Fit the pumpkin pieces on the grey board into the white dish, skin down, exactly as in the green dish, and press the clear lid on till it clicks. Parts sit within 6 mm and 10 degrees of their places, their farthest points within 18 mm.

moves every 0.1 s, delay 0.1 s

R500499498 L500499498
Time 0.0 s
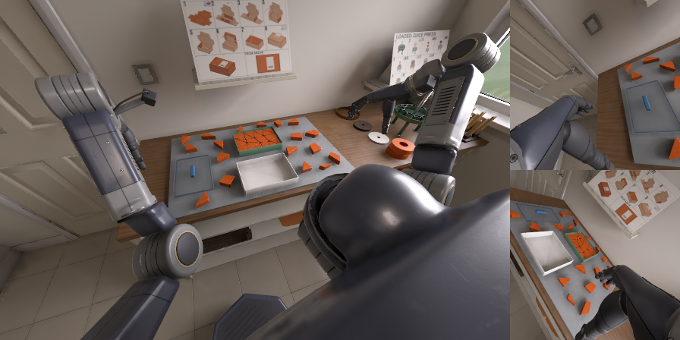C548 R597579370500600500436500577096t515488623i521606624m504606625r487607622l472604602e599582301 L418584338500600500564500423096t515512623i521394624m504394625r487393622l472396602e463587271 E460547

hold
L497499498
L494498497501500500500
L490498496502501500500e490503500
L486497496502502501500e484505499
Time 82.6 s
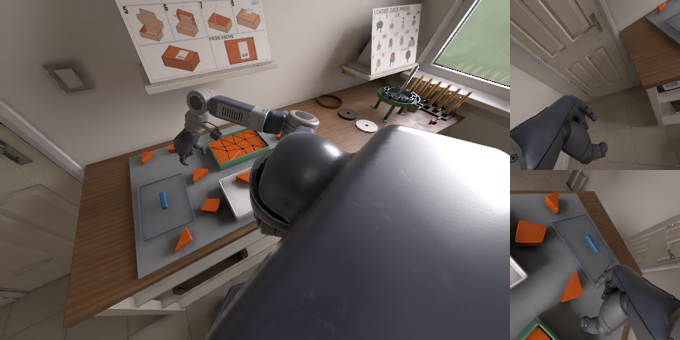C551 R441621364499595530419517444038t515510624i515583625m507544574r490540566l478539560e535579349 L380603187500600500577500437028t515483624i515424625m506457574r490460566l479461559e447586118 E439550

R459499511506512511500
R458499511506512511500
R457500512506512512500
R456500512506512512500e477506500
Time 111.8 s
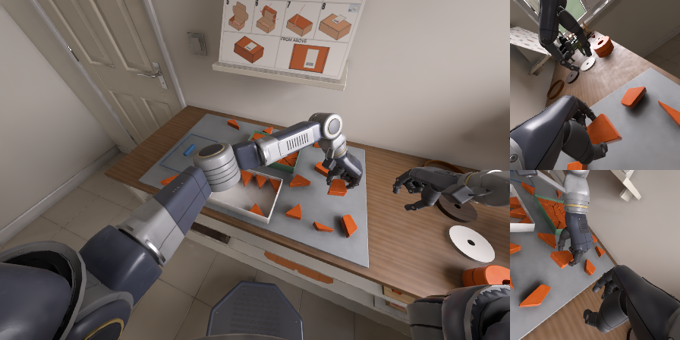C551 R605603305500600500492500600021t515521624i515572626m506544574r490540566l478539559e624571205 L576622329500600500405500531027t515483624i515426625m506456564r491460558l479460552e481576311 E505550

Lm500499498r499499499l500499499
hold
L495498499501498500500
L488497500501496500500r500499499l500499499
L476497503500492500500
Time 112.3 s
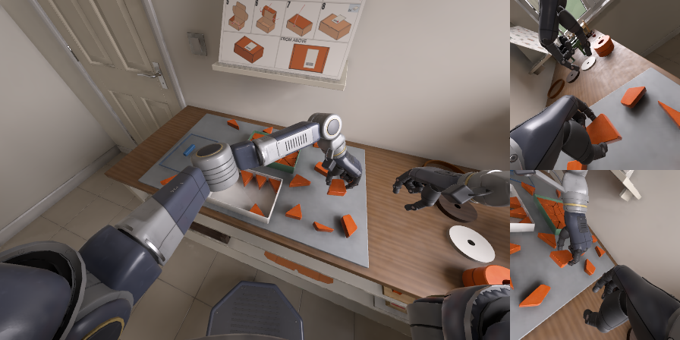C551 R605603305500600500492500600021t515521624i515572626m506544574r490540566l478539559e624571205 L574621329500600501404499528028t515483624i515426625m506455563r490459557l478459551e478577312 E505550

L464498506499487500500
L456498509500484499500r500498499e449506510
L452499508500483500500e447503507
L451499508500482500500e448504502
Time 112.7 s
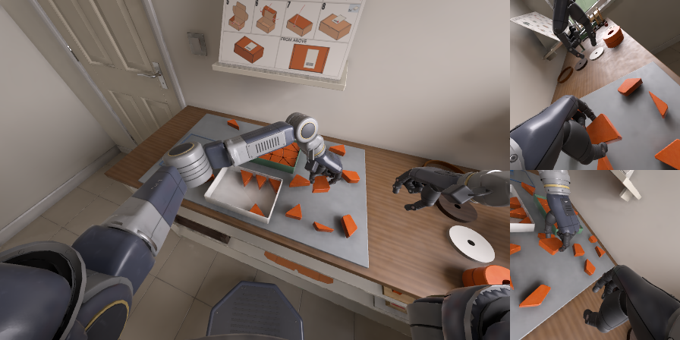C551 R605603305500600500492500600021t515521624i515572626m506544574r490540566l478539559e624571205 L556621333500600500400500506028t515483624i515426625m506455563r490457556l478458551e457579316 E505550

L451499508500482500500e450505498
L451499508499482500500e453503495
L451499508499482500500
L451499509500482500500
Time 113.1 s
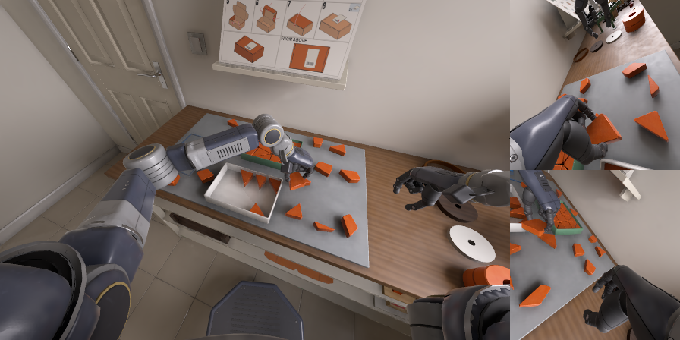C551 R605603305500600500492500600021t515521624i515572626m506544574r490540566l478539559e624571205 L535621337501600500402501478028t515483624i515426625m506455563r490457556l478458551e435581314 E505550

L451499509500482501500
L451499509500482501500e461501484
L451500508500482500500e463500482
L451500508500482500500e465501480
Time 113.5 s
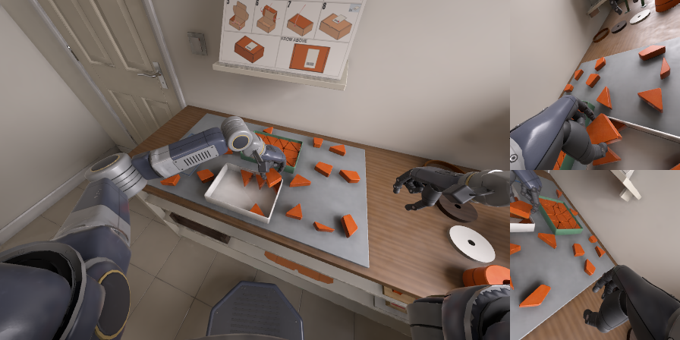C551 R605603305500600500492500600021t515521624i515572626m506544574r490540566l478539559e624571205 L514621342501600501412501452028t515483624i515426625m506455563r490457556l478458551e417583307 E505550

L451500509500482501500e469502479
L451499509500482501500e471502478
L451499509499482500500e473502477
L452500508499482500500e475502476
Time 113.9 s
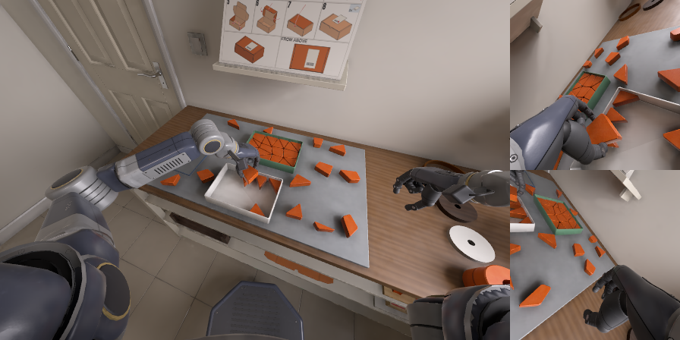C551 R605603305500600500492500600021t515521624i515572626m506544574r490540566l478539559e624571205 L496621346500600500426501432028t515483624i515426625m506455563r490457556l478458551e406584299 E505550

L454500508500483500500e479502477
L462501507500486500500
L474501504500491501500
L485500502500495501500
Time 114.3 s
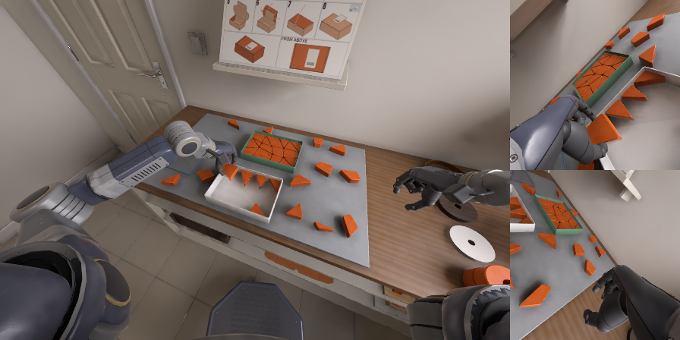C551 R605603305500600500492500600021t515521624i515572626m506544574r490540566l478539559e625571205 L477621350501600500445500417028t515483624i515426625m506455563r490457556l478458551e396585288 E505550

hold
hold
hold
hold
hold
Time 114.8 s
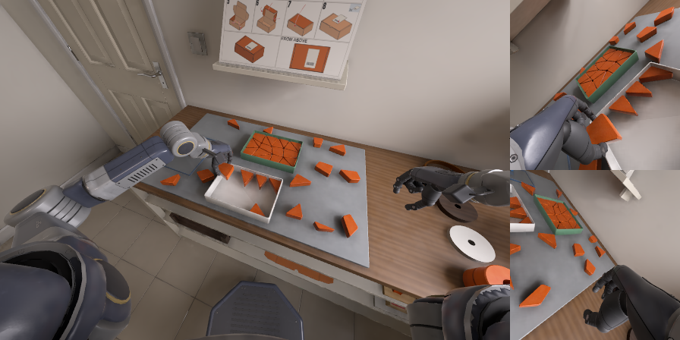C551 R605603305500600500492500600021t515521624i515572626m506544574r490540566l478539559e625571205 L475621350500600500446500416028t515483624i515426625m506455563r490457556l478458551e395585288 E505550

hold
Lt500488498i502512498
hold
hold
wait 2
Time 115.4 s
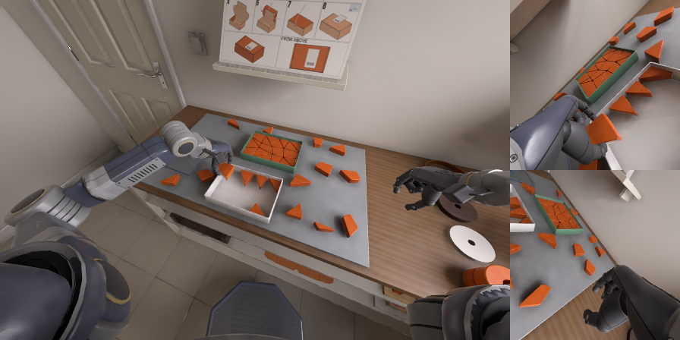C551 R605603305500600500492500600021t515521624i515572626m506544574r490540566l478539559e625571205 L475621350500600500446500416028t514483624i515426625m506455563r490457556l478458551e395585288 E505550

L500500499
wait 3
L500503499500499500500
L501508499500498500500
L502513498
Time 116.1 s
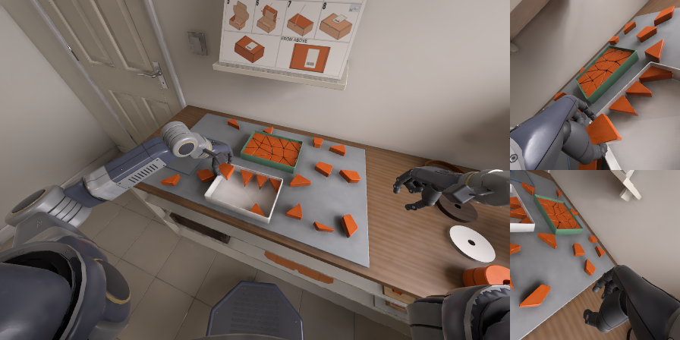C551 R605603305500600500492500600021t515521624i515572626m506544574r490540566l478539559e625571205 L476622350500600500447500415028t514483624i515426625m506455563r490457556l478458551e396586288 E505550

L501515499
L499515499501499500500
L499514499e500505496
L498512499
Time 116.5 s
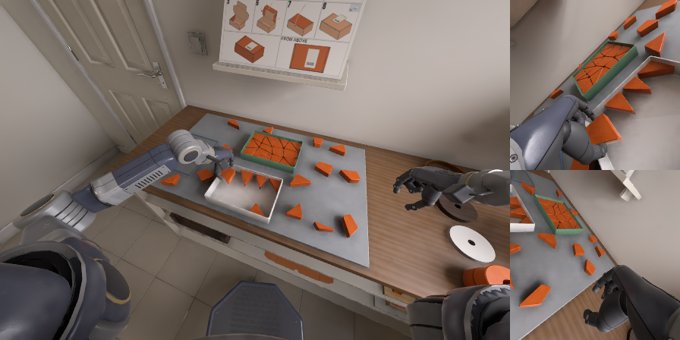C551 R605603305500600500492500600021t515521624i515572626m506544574r490540566l478539559e625571205 L476629350500600500448500414028t514483624i515426625m506455563r490457556l478458551e396590286 E505550

L498511500
L498508500
L498506500
Lt502488499
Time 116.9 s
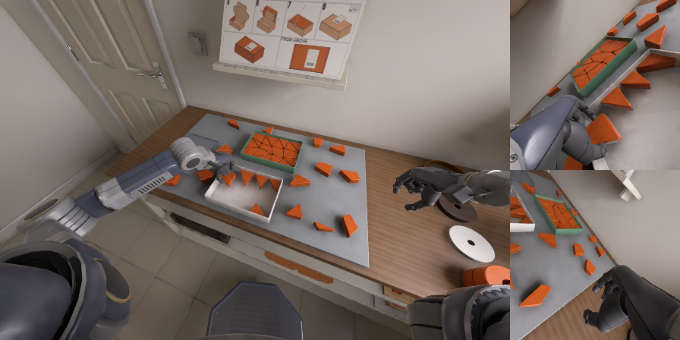C551 R605603305500600500492500600021t515521624i515572626m506544574r490540566l478539559e624571205 L476634350500600500448500414028t514483624i516426625m506455563r490457556l478458551e396592285 E505550

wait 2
L499500499t500494499i500506499
Lt499500500i499500500
Lt500502500i500499500
Lt500503500i500497500
Lt500504500i501496500
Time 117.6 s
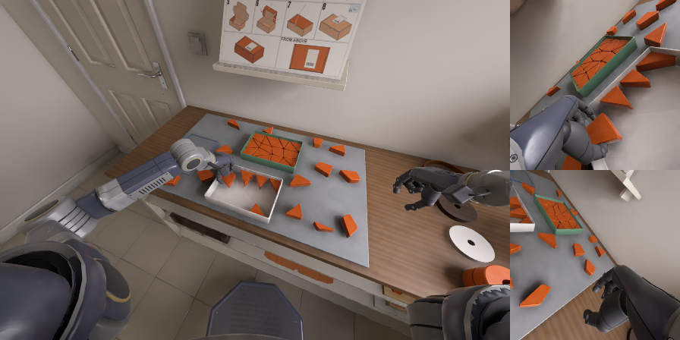C551 R605603305500600500492500600021t515521624i515572626m506544574r490540566l478539559e624571205 L475635351500600501448500414030t515485624i515424625m506455563r490457556l478458551e396592285 E505550

Lt500504500i500494500m500501503r500501502l500501501
Lm500501506r500504504l501503503
Lm500500507r500501505l500501504
Lm500500506r500501503l500501503
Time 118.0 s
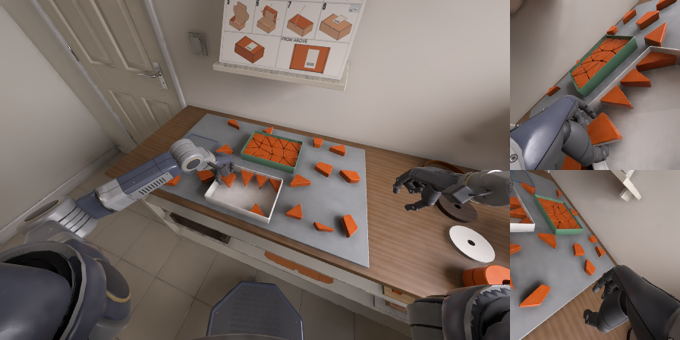C551 R605603305500600500492500600021t515521624i515572626m506544574r490540566l478539559e624571205 L475635351500600501449500414037t515489624i515418625m506456568r490459559l478460553e396592284 E505550

Lm500500505r500500506l501501506
L499499499501500499500m500500504
L499498498505500497500r500501504
L499497496509500494500r500500502
